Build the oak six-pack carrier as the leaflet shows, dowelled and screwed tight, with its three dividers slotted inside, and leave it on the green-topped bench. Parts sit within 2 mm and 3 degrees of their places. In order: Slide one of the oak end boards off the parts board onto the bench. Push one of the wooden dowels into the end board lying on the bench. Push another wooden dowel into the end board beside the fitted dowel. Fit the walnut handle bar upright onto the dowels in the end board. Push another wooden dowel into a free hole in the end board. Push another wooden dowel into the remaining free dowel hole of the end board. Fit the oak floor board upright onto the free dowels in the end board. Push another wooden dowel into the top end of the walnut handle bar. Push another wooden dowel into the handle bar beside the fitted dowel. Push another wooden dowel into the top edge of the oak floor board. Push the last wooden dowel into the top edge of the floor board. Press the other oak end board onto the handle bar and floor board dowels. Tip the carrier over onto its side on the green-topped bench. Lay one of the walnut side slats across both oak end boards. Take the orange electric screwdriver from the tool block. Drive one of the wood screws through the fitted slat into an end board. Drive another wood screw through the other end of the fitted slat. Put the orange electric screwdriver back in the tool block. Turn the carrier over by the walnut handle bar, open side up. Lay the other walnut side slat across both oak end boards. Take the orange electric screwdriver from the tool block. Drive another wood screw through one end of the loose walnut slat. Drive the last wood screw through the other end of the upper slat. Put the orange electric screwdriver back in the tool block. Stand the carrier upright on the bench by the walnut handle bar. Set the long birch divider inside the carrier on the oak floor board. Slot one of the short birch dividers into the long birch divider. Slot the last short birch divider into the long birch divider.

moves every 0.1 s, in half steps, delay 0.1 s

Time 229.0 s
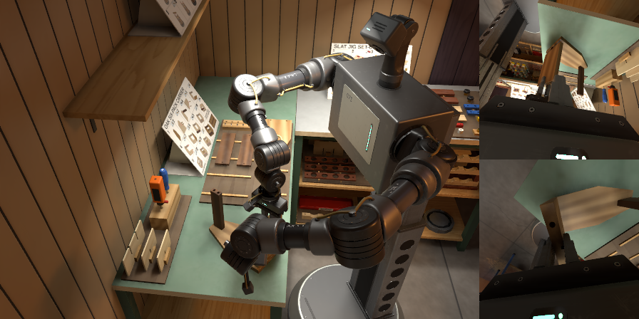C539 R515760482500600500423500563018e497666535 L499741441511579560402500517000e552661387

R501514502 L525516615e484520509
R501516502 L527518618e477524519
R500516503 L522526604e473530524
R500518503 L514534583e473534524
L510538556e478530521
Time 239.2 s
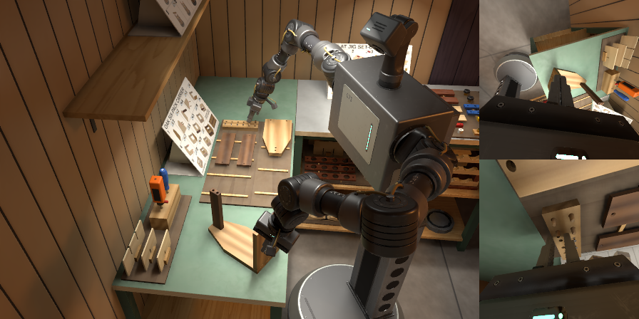C539 R500798689463593505487500401020e553679673 L509735437474595516420469552000e564645382

R502506499
hold
R500500500500500500480
R500500500
hold
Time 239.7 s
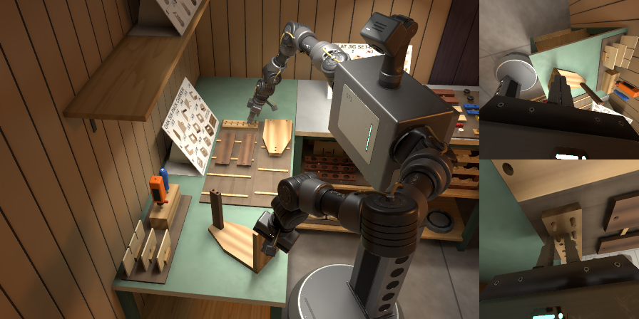C539 R501800689463593505487500401017e552679673 L509735437474595516420469552000e564645382

hold
hold
hold
R500482500
R500464497
R497442485500496500500
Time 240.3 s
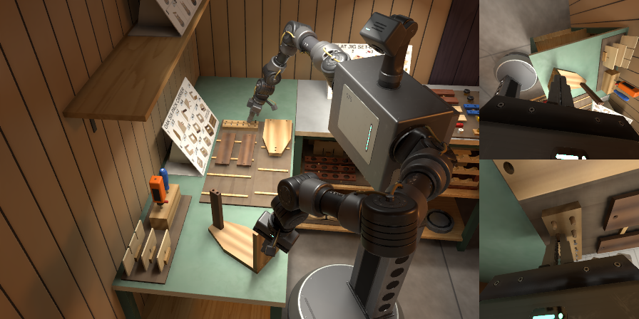C539 R500797689463593505487500401006e555677673 L509735437474595516420469552000e564645382

R495432465500490500500
R486436432500478500500
R481450401499468498500
R476458380499462498500
R475460378499462498500
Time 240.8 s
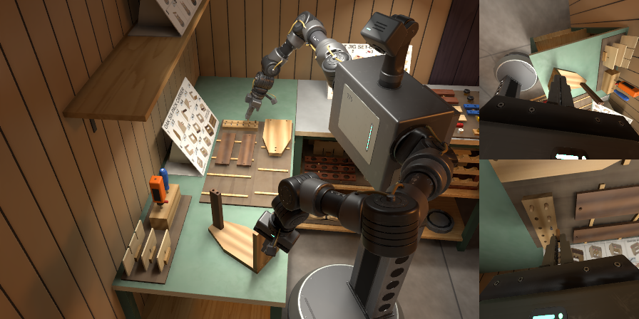C539 R498784674463593500502501400006e564672675 L509734437474595516420469552000e564645382

R475460378498462501500
R477460377498460501500
R480460377498460501500
R478458376500460500500
R477458377499462498500
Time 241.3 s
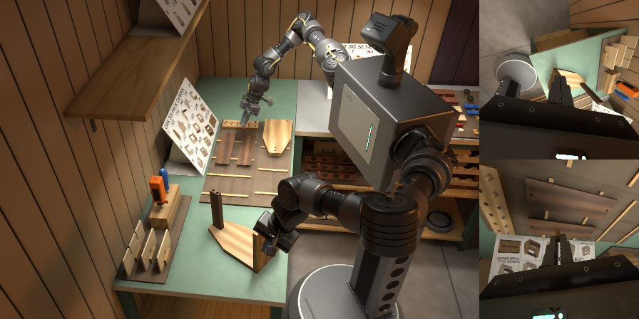C539 R492775645464593487534500406006e562671675 L509734437474595516420469552000e564645382

R476458375499462498500
R477460377500462500500
R479460380500462500500
R479460380500462500500
R479460380500462500500
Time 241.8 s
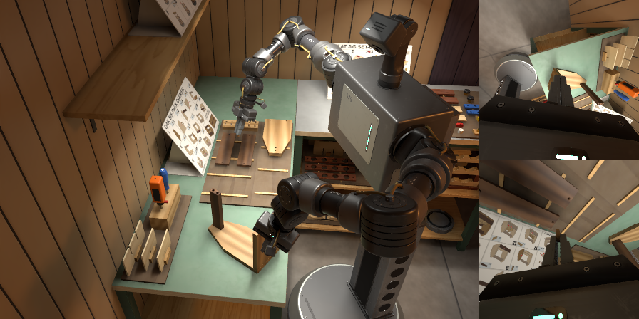C539 R487765616470593477562500421006e550675672 L509735437474595516420469552000e564645382

R480460377500460500500
R480458377499460498500
R479458380500462500500e402506442
R479460380500462500500e400500431
R479462380502460499500e400496424
